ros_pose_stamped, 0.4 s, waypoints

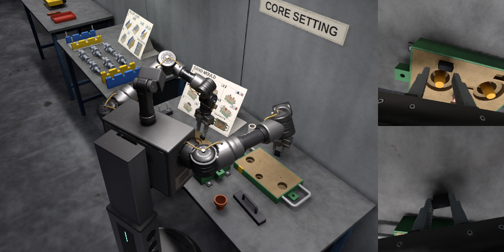R 634 -372 28, 0 1 -100, 6 -100 -1, 31. L 449 8 116, -18 6 -98, -30 -95 0, 44. Base. Camera -667 -737 1269, 62 46 -64, 59 -81 -1
right_pose: {position: {x: 0.6338, y: -0.3718, z: 0.0283}, orientation: {x: -1.000, y: -0.028, z: 0.001, w: 0.003}}
right_gripper: {position: 0.0312}
left_pose: {position: {x: 0.4494, y: 0.0079, z: 0.1158}, orientation: {x: -0.983, y: 0.153, z: 0.095, w: 0.017}}
left_gripper: {position: 0.0441}
base: {forward: 0.0000, left: 0.0000, turn_left: 0.000}

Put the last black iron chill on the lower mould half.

right_pose: {position: {x: 0.6336, y: -0.3715, z: 0.0380}, orientation: {x: -1.000, y: -0.027, z: 0.001, w: 0.003}}
right_gripper: {position: 0.0178}
left_pose: {position: {x: 0.4700, y: 0.1060, z: 0.1368}, orientation: {x: -0.994, y: 0.083, z: 0.072, w: 0.007}}
left_gripper: {position: 0.0361}
base: {forward: -0.0002, left: 0.0000, turn_left: 0.000}
